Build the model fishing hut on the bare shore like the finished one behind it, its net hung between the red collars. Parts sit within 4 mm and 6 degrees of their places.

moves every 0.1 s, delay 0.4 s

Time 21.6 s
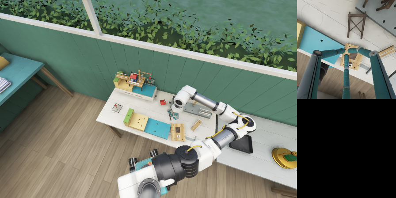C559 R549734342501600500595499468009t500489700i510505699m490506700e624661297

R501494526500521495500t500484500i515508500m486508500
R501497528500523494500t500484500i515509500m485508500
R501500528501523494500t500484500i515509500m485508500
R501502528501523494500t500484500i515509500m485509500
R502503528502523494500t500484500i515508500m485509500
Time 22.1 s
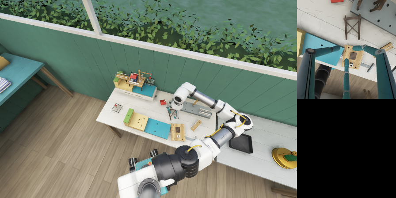C559 R550731348505600499588496453054t500466700i529516700m471517700e621663302

R502504528502523494500t500486500i512507500m488507500
R502506529502523493500
R501507528502523493500
R501510528503523493500
R501513528504522494500
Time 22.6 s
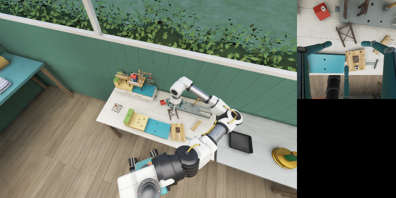C560 R551732359512599497568490428109t500439700i553530700m447530700e615668310

R501518528504522494500
R501523528504522494500
R501533527504522493500
R502543526504521493500
R501553521504517495500
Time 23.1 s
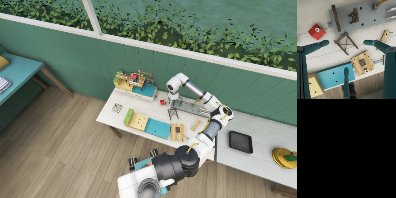C560 R553736371519598496542488410115t500436700i555532700m445532700e607672318

R501556515504512496500
R500549508503507498500
R500537503
R499521500
hold
